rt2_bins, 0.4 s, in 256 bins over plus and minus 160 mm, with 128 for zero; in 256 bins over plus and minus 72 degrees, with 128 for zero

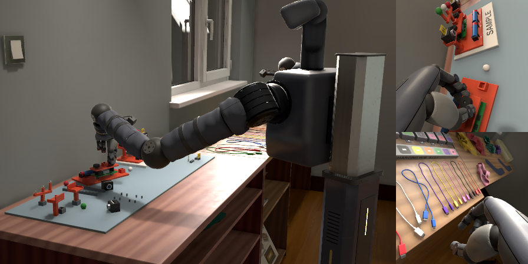R 572 -498 211, -4 -8 -100, 81 -59 1, 13, tips 15 27 124, 15 66 126, 7 44 74, -10 40 66, -22 39 60. L 680 328 71, 0 0 -100, -79 61 0, 13, tips 22 -32 124, 24 -62 125, 6 -60 124, -10 -43 56, -22 -41 51. Base. Camera -815 1218 551, 73 -65 -21, -66 -75 2

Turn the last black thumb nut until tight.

0 128 128 128 128 128 128 223 128 128 128 128 128 128 128 128 128 128 128 128 128 128 128 128 128 129 128 128 128 196 133 141 131 128 119 130 128 120 130 128 128 128 128 128 128 128 128 128
